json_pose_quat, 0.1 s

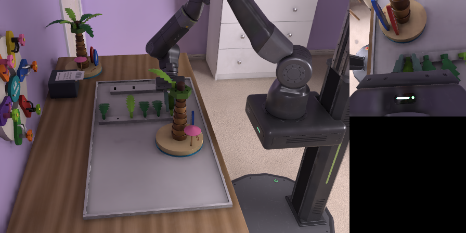R 476 -88 50, 0 65 -76, 100 0 0, 22. Base. Camera 625 1091 838, -11 -81 -57, -99 12 2
{"arm": {"position": [0.476, -0.088, 0.050], "rotation": [0.245, -0.663, -0.664, -0.246], "gripper": 0.022}, "base": [0.000, 0.000, 0.000]}

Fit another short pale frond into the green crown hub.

{"arm": {"position": [0.476, -0.089, 0.050], "rotation": [0.244, -0.663, -0.664, -0.246], "gripper": 0.000}}
